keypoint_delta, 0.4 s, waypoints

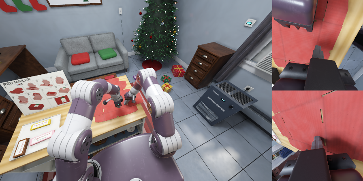R -104 732 471, -52 84 -17, 79 55 28, 0. L -150 686 406, -1 100 2, 33 2 -94, 0. Base. Head -21 49. Camera 1543, 0 76 65, 100 0 0

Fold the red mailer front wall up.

R499510497502502496502502496 L514510467495501512493497521 B500500500
